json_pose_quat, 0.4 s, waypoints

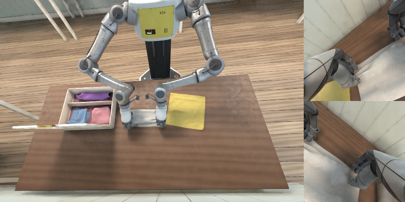R 669 -208 22, -2 0 -100, 100 0 -2, 24, tips 15 30 134, 25 71 135, 7 71 135, -11 72 131. L 665 -13 23, -1 0 -100, -100 0 1, 25, tips 15 -30 135, 25 -71 135, 7 -72 136, -11 -72 131. Base. Camera 997 13 999, -44 -7 -89, 1 100 -9
{"right": {"position": [0.669, -0.208, 0.022], "rotation": [0.006, -0.707, -0.708, 0.006], "gripper": 0.024, "thumb": [0.015, 0.030, 0.134], "index": [0.025, 0.071, 0.135], "middle": [0.007, 0.071, 0.135], "ring": [-0.011, 0.072, 0.131]}, "left": {"position": [0.665, -0.013, 0.023], "rotation": [0.003, 0.705, -0.709, -0.005], "gripper": 0.025, "thumb": [0.015, -0.030, 0.135], "index": [0.025, -0.071, 0.135], "middle": [0.007, -0.072, 0.136], "ring": [-0.011, -0.072, 0.131]}, "base": [0.000, 0.000, 0.000]}

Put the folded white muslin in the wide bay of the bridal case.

{"right": {"position": [0.661, -0.208, 0.048], "gripper": 0.023, "thumb": [0.015, 0.031, 0.134], "middle": [0.007, 0.070, 0.135], "ring": [-0.011, 0.071, 0.131]}, "left": {"position": [0.656, -0.014, 0.048], "gripper": 0.024, "thumb": [0.015, -0.031, 0.134], "index": [0.025, -0.070, 0.135], "middle": [0.006, -0.071, 0.136], "ring": [-0.011, -0.071, 0.131]}}
